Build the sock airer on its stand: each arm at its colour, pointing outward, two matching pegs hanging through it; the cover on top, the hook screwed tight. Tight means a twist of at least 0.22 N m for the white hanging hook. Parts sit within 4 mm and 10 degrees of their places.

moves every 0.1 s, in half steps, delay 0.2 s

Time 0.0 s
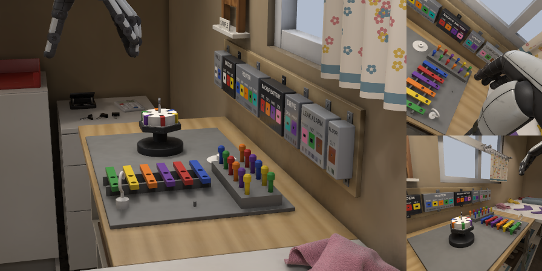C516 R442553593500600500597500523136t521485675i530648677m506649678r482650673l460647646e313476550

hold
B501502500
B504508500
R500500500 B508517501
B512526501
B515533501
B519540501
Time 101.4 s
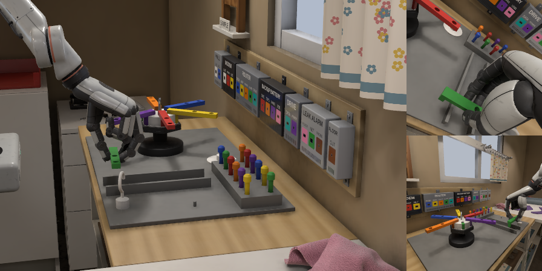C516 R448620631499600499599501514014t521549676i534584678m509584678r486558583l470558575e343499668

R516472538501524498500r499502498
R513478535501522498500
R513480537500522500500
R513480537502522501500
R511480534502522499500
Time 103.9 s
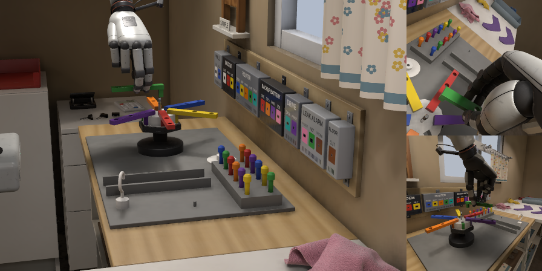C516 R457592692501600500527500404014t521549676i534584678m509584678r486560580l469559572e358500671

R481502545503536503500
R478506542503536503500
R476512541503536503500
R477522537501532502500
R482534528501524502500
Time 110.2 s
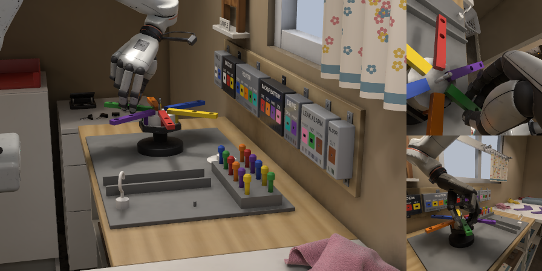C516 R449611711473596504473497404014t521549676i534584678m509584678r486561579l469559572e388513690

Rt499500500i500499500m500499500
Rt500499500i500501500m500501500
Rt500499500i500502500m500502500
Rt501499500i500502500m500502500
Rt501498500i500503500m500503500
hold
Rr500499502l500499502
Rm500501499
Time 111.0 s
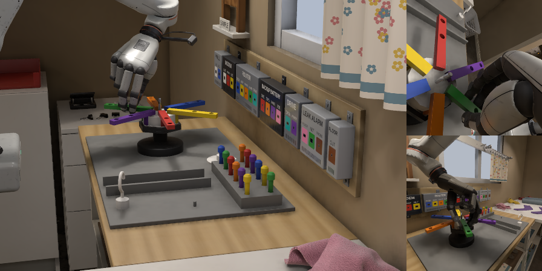C516 R449611711473596504473497404021t521545677i534587678m509588679r486561579l469559572e389513690

Rr500497509l501497507
Rr500498506l501498505
R499496498l501498508
R499490498r500500503
R499482498l501499505
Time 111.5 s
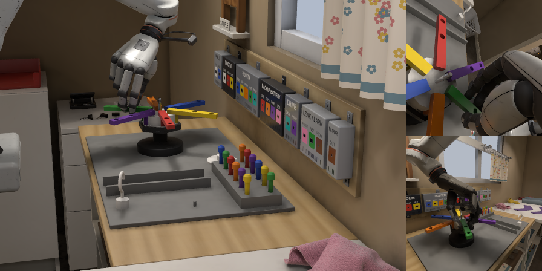C516 R449611711473596504473497404023t521544676i534588678m509589678r486558587l469556578e389513690

R499472498r500500503
R501462498r500500503
R507460490502496499500r500500503
R518466474502492499500r500500503
R534476453503484497500r500499502
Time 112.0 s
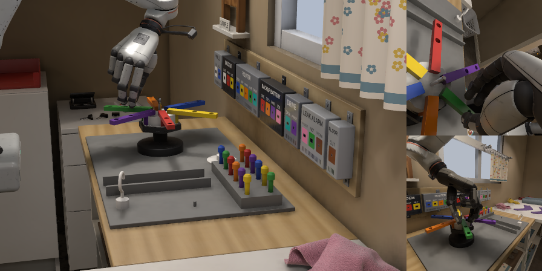C516 R450606711474596504473497404023t521544676i534588678m509589678r486558591l470555584e387512689

R551482435506476493500
R559486423506470493500
R565490416507468491500
R565494416505468491500
R565498416505466491500
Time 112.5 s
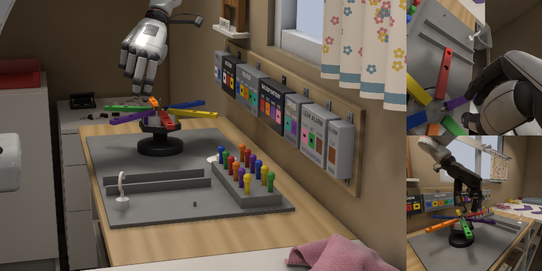C516 R461599697476597504490502400023t521544676i534588678m509589678r486557594l470555584e385509683

R564500418505466491500
R567502417505468489500
R567502417503468488500
R565504416503468488500
R565504416503466488500
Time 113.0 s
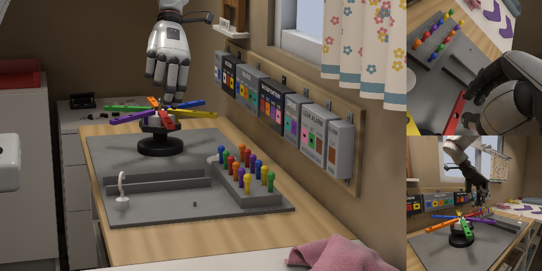C516 R479599675481598504521508403023t521544676i534588678m509589678r486557594l470555584e384507675

R567506417503466490500
R566508419503468490500
R567510417503468488500
R564510418503468488500
R564510418501468488500
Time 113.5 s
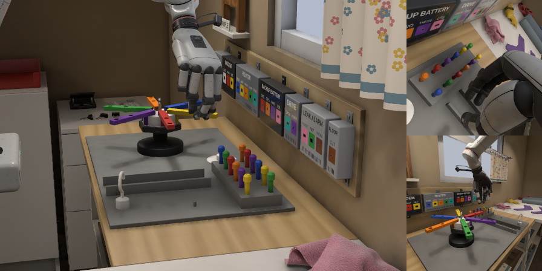C516 R498601653486599502551509414023t521544676i534588678m509589678r486557594l470555584e386508668

R564512418501468488500
R565514416501466490500
R564516418501468490500
R566518419501468490500
R564522420501468490500
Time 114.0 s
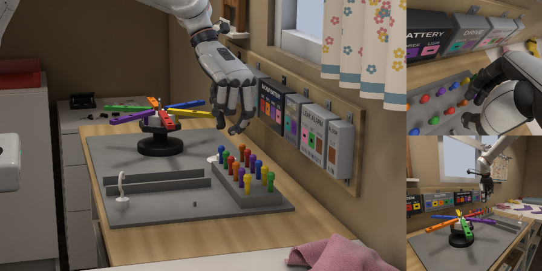C516 R516605631491600501575507434023t521544676i534588678m509589678r486557594l470555584e394512659

R564528420499470487500
R555532430499474489500
R542534447500480492500
R526528468500488494500
R510514488
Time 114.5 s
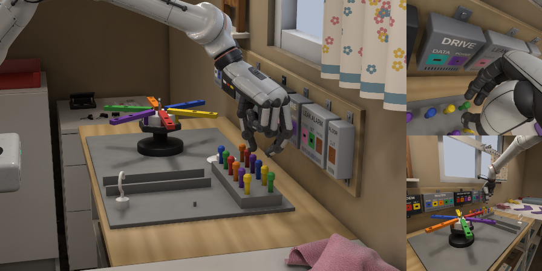C516 R534612610497600500591503459023t521544676i534588678m509589678r486557594l470555584e407523647

hold
R497498503
R498500501501500498500
hold
hold
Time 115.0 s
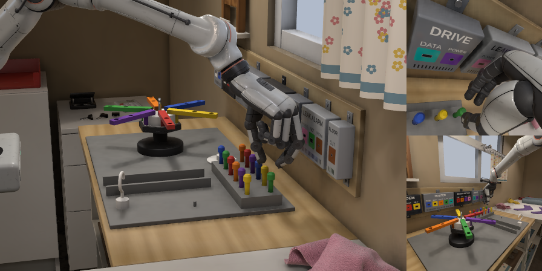C516 R538616606499600500593500464023t521544676i534588678m509589678r486557594l470555584e409527644

R495512505
R492528506
R494536507
R497532503
R498524501501498498500
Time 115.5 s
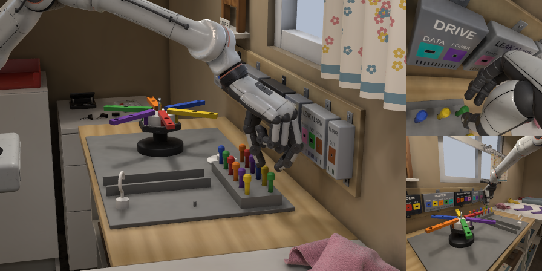C516 R537619606500600500593500464023t521544676i534588678m509589678r486557594l470555584e409527644

R498514499
R498506499500500500500
hold
hold
R498496501
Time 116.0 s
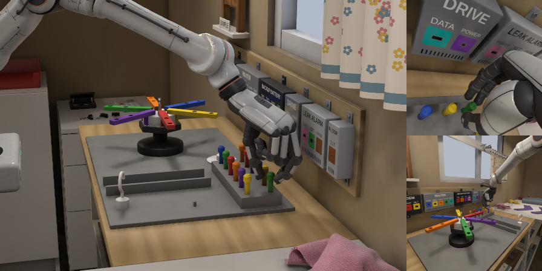C516 R537625607500600500594500465023t521544676i534588678m509589678r486557594l470555584e410528644

hold
hold
R497496503
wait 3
Rt500502500i500496500m500498500
Rt500505500i500494500m500496500
Ri500494500m500496500
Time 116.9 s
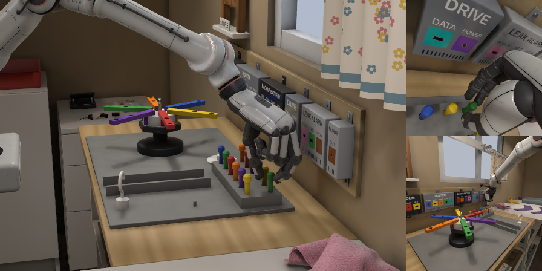C516 R537625607500600500594500465023t521544676i534588678m509589678r486557594l470555584e410528644

Rt500504500i500494500m500495500
Rt500504500i500494500m500495500
Rt500504500i500494499m500495500
Rt500499500i499493500m500501500
Rt500503499i499498499m500499499
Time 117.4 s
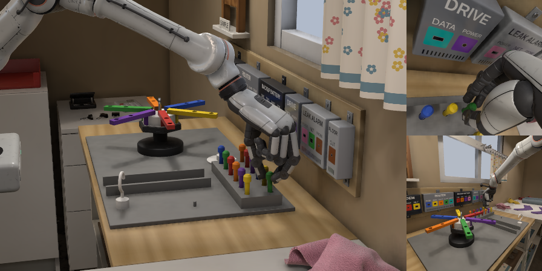C516 R537625607500600500594500465011t522549677i534580679m509583678r486557594l470555584e410528644

Rt500507498i499498499m500497498r500501497l500501497
R498498501i499499498r500500496l501501496
Ri499497499m500496499r500500496
Rr500500496l501501496
Rr500500496
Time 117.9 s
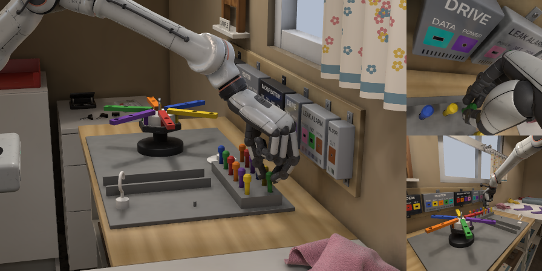C516 R537625607500600500594500465007t521551676i534577678m509583678r486557591l470556582e410528644

Rr500500496l501501497
Rr500501496l500501497
R498496501
R498490501m499496498r499501496l500501497
R498466501
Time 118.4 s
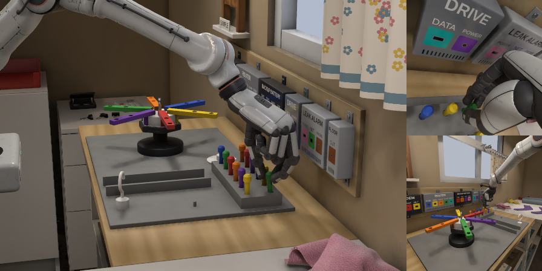C516 R537625607500600500594500465007t521551677i533576678m509583678r486557585l470557577e410528644

R498440501r499501497l500501498
R498430501
R495434505r500502499l500501499
R483446516
R468456533500502500500r500502499
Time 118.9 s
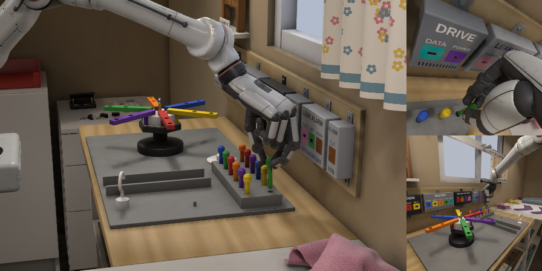C516 R537615607500600500593500464007t521551677i533576678m508582678r486558581l469559573e408525645

R450460553500504500500
R436460567500506500500
R427462577t500508498m500495499
R424466578499504502500t500509497i499496498m500495498
R427472577501506502500r500501499
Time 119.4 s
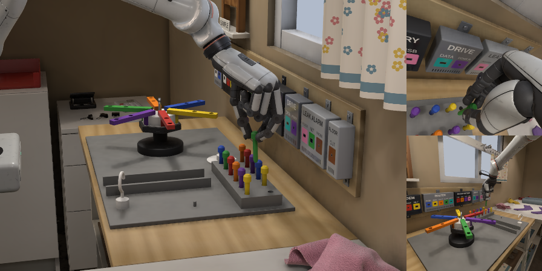C516 R525602620501600500592499461007t521551677i533576678m508582678r486560580l469559573e392511654

R426472579501506502500t501510497m500494497
R426474579501504504500
R427476577501504504500
R424478578501506502500
R425478577501506502500
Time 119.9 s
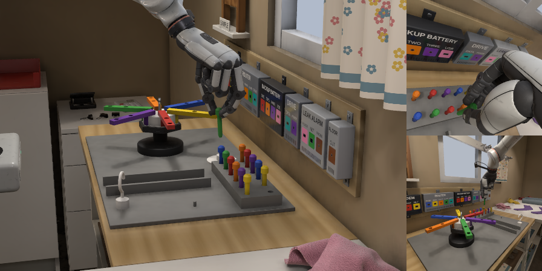C516 R507595638502600500591498458006t521551676i533576677m509582678r486561580l469559573e375504661

R424478578501504504500
R426480579501504504500
R426482579501504502500
R424482578501504502500
R424482578501506504500
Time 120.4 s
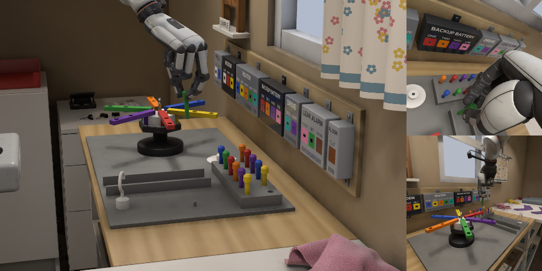C516 R487589659502600499588498453006t521551676i533576677m509582678r486561580l469559573e354500665

R426484579503506505500
R426486579503504503500
R426486579501504502500
R426488579501504504500
R426490579501504504500
